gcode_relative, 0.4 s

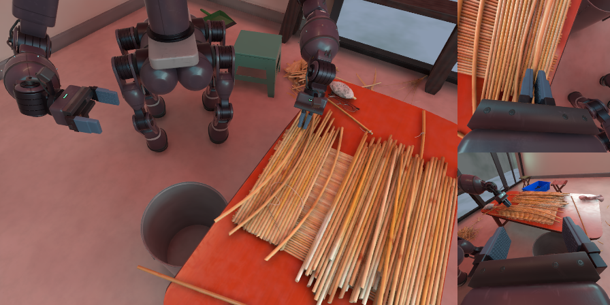R 616 -173 313, 32 94 -10, 95 -31 5, 94. L 559 407 103, 43 -31 -85, -58 -81 0, 8. Camera 1142 34 767, -60 12 -79, 18 98 1

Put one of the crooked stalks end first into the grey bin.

T1 G91 G1 X0.0 Y-0.1 Z0.0
T2 G91 G1 X-16.7 Y-44.2 Z34.1 A-2.8 B7.2 C1.4 S0.0
